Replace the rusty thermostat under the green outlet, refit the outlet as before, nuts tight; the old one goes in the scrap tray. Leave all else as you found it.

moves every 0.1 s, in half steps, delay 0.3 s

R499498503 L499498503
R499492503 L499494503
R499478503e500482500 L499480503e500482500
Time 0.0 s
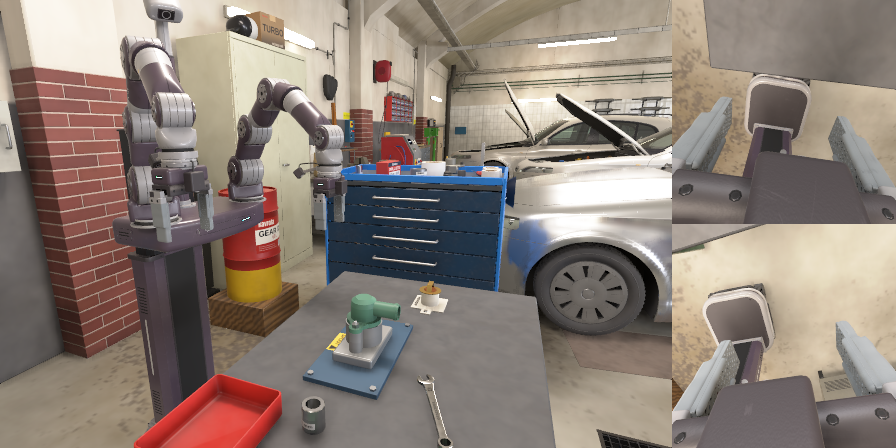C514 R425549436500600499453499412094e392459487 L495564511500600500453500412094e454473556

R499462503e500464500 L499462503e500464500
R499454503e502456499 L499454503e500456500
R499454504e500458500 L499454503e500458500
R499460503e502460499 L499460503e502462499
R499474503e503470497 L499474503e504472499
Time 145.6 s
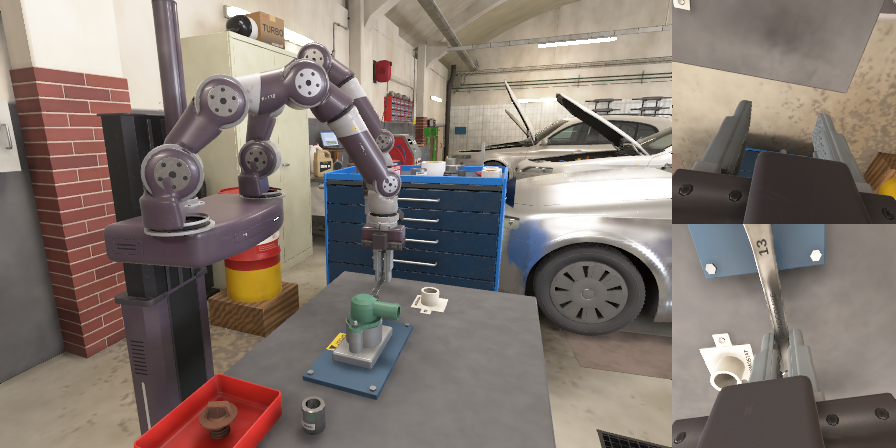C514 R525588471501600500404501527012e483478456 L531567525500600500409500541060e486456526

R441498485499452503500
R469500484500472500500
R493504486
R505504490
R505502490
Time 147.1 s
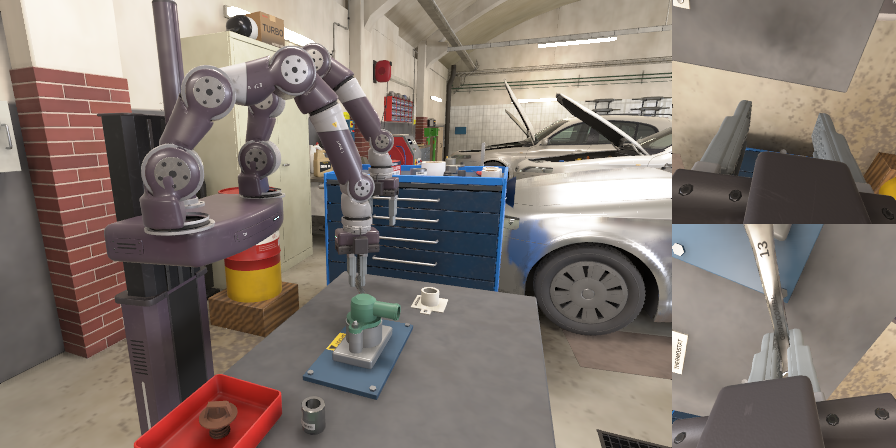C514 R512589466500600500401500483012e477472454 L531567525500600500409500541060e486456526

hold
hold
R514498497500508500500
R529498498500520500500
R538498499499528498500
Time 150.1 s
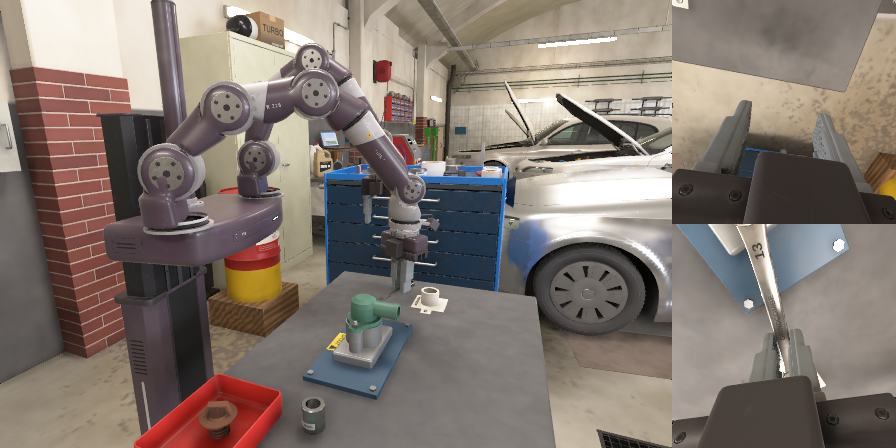C514 R536589458498600502429497570013e490484447 L530567526500600500409500541060e486456526

R511490530
R511482530
R506462517
R499444498500496500500
R498442465500478500500
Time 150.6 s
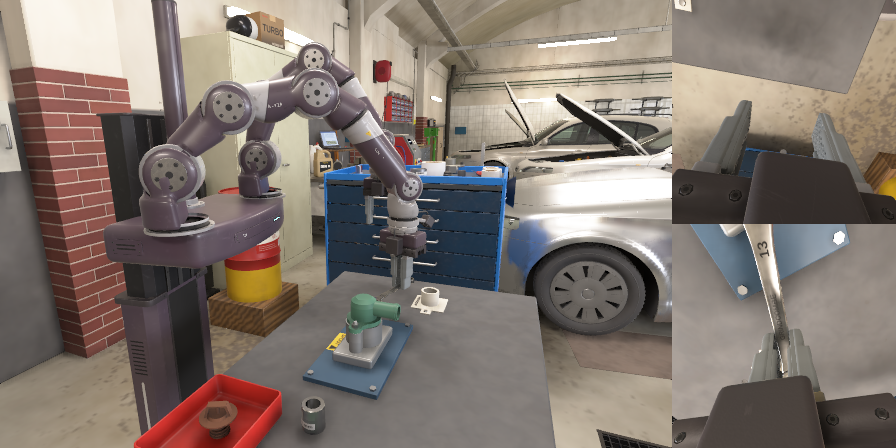C514 R537588463500600500423500564012e488483451 L531567525500600500409500541060e486456526

R498452435500456500500
R499472413501436502500
R499488403500422500500
R500496404500416500500
R500498411498414501500
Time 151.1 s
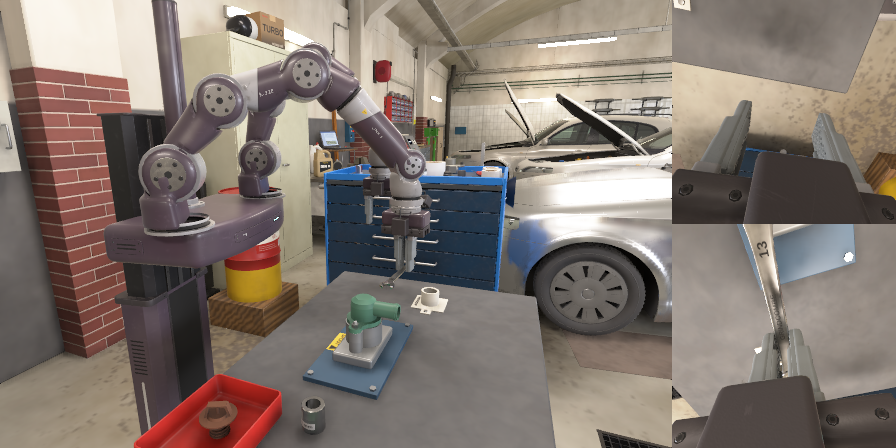C514 R538576455501600500410501544012e485475448 L531567525500600500409500541060e486456526

R497498416497414499500
R498498422499416498500
R498498424500416500500
R499498426498414501500
R500498428497414499500
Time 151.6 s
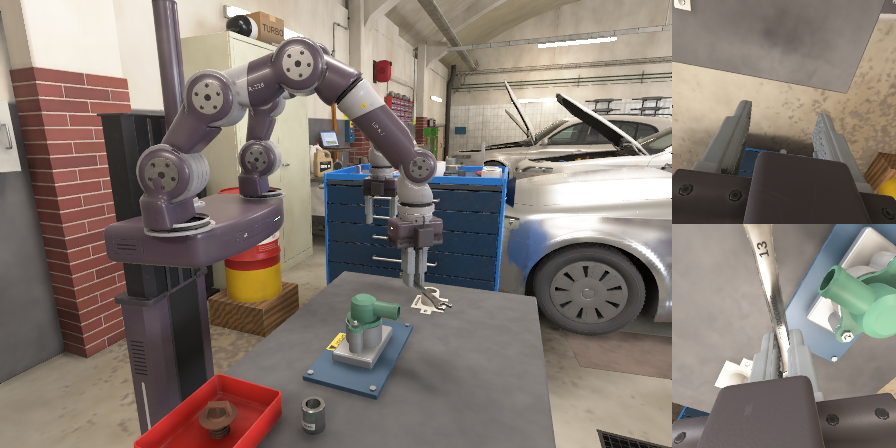C514 R537575430501600501406501466012e484473434 L531567525500600500409500541060e486456526

R500498428499414498500
R498498430500414500500
R498498430497414499500
R500498430497414499500
R500500428499416498500
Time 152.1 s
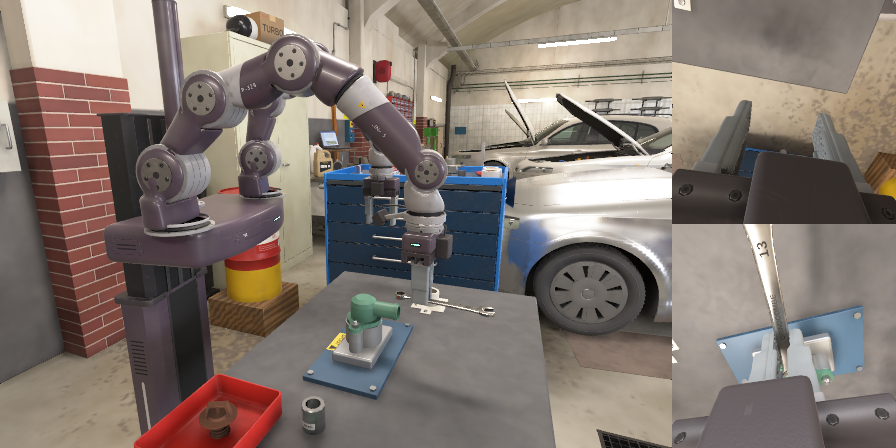C514 R537575408500600501468501405012e484475421 L531567525500600500409500541060e486456526

R500498428499416498500
R499498426499414498500
R498504424500414500500
R499512426497416499500
R499532439497422499500
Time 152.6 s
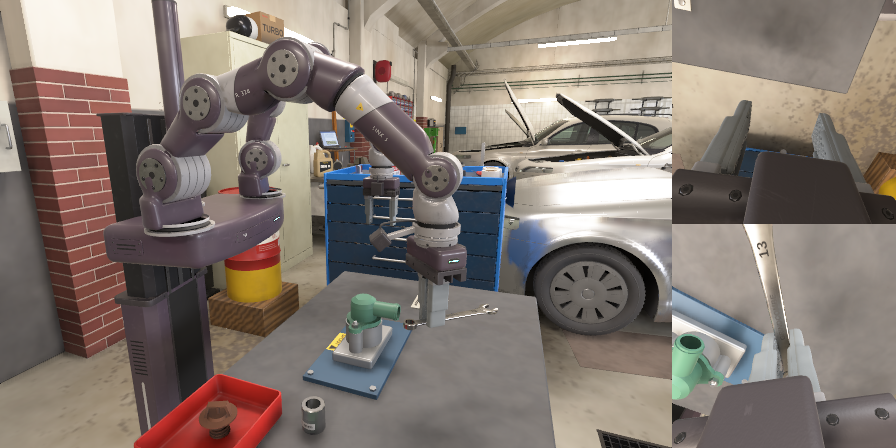C514 R537575390500600501539501408012e484478412 L531567525500600500409500541060e486456526

R499552456499426498500
R501576478499426498500
R499594496499428498500
R499592503499444498500
R499578503499466496500
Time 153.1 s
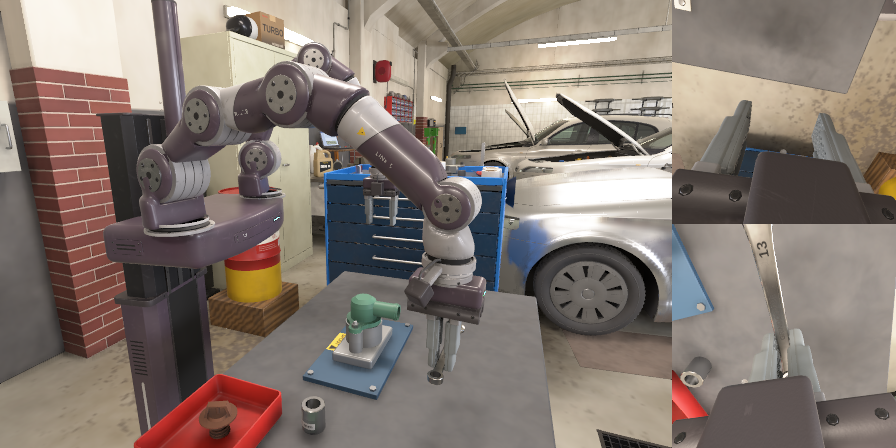C514 R537585374499600501592501460012e486488402 L531567525500600500409500541060e486456526

R497558503499484498500
R497540503
R499522503
R499510503
hold
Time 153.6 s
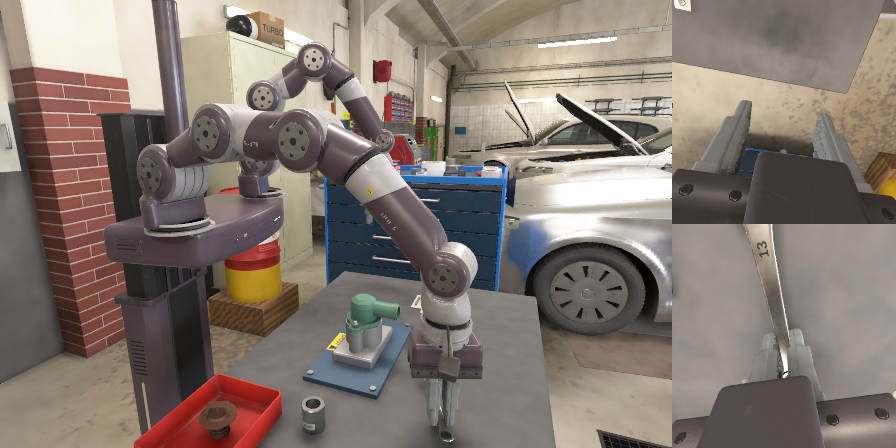C514 R536607373499600500600501496012e490506399 L531567525500600500409500541060e486456526

hold
hold
R499500503500500500522
hold
hold
hold
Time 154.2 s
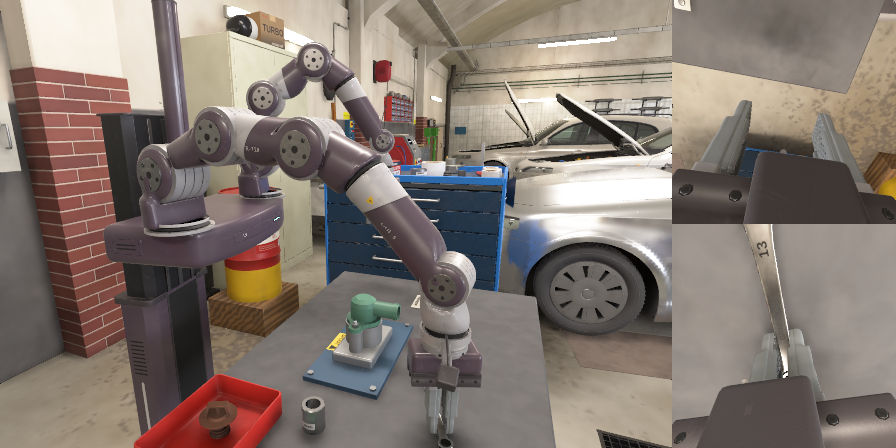C514 R537609374500600500600500496012e490507399 L531567525500600500409500541060e486456526

R498494501
R498472501
R496446501500500500536
R492418501
R484396504
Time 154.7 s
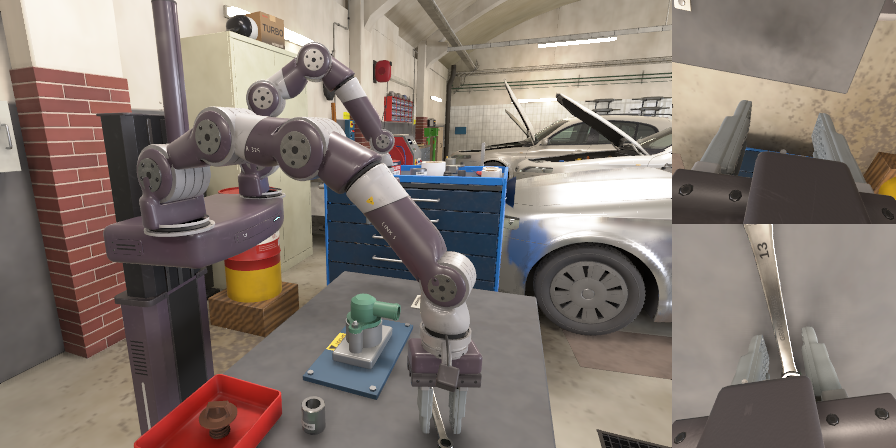C514 R537608374499600500600501496034e490507400 L531567525500600500409500541060e486456526

R467388508
R451394511
R449410512
R457428511
R473460508
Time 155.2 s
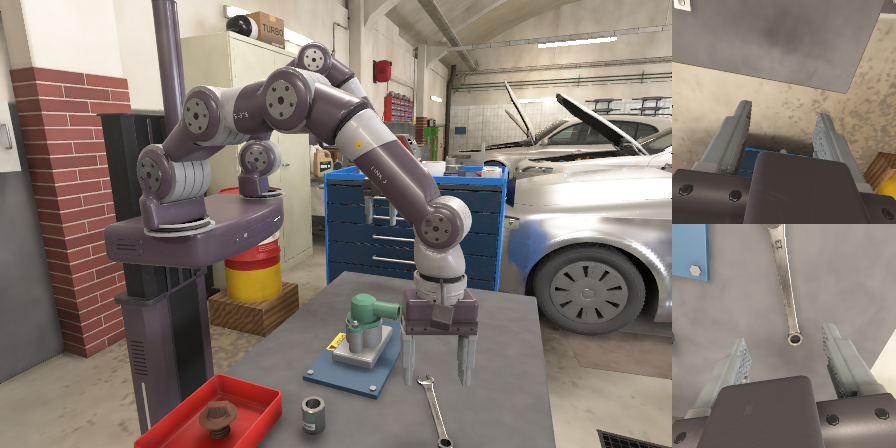C514 R533586375500600499600500496070e484487402 L531567525500600500409500541060e486456526

R491486503
hold
hold
R496498501
hold
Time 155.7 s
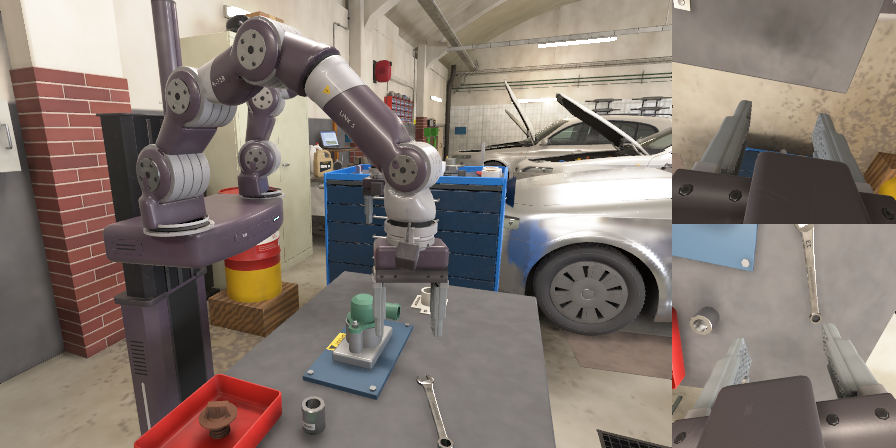C514 R524571377500600499600500496070e476473405 L531567525500600500409500541060e486456526

hold
hold
hold
hold
hold
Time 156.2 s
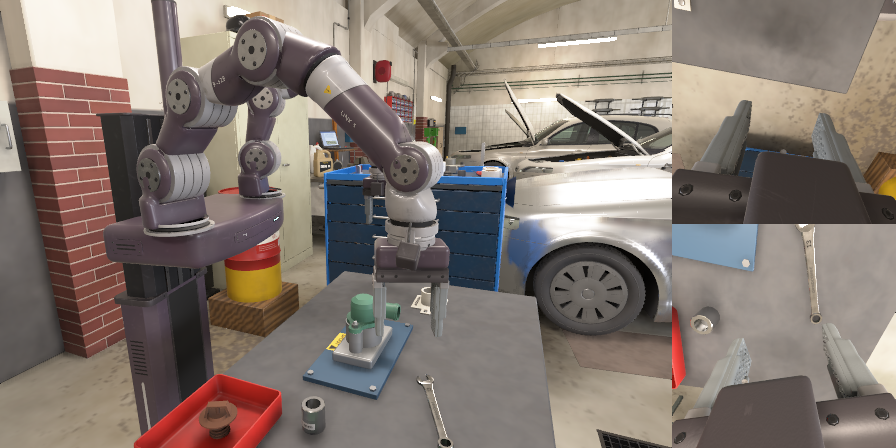C514 R524571377499600500600501496070e476473405 L531567525500600500409500541060e486456526

hold
hold
hold
hold
hold
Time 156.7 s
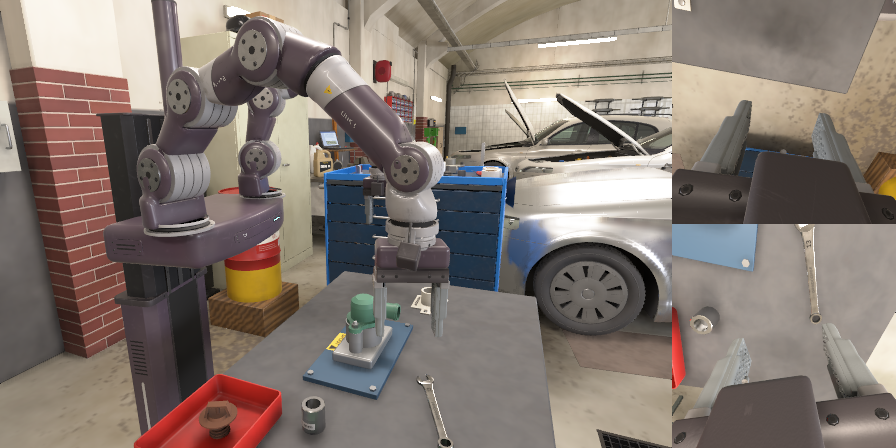C514 R525571377499600500600501496070e476473405 L531567525500600500409500541060e486456526

hold
hold
hold
hold
hold
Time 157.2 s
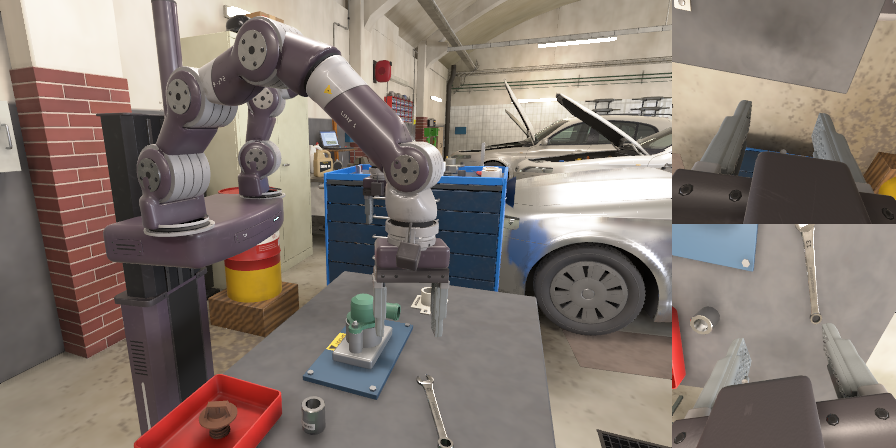C514 R524571377499600500600501496070e476473405 L531567525500600500409500541060e486456526

done
